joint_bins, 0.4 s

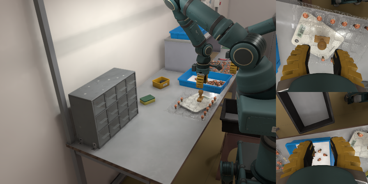R joints -10 80 41 81 -70 65 4, 507 187 159, 0 0 -100, -97 26 0, 37. L joints 69 35 36 137 89 -35 -57, 324 358 143, 0 0 -100, -97 23 0, 49. Torso joints 71. Camera -941 292 741, 84 29 -45, 30 -95 -7

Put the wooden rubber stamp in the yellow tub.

128 128 128 128 128 128 128 104 124 146 117 122 101 127 147 139 128
